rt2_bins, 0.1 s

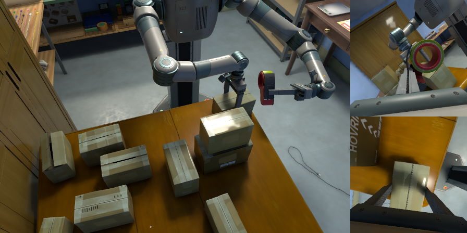R 485 106 109, 0 0 -100, -99 -12 0, 104. L 568 259 210, -24 -97 0, -83 20 -52, 3. Base. Camera 1307 -359 1085, -63 12 -77, 24 97 -4

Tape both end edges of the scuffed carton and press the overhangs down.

0 128 128 128 128 128 117 54 128 128 128 128 128 128 255 128 128 128
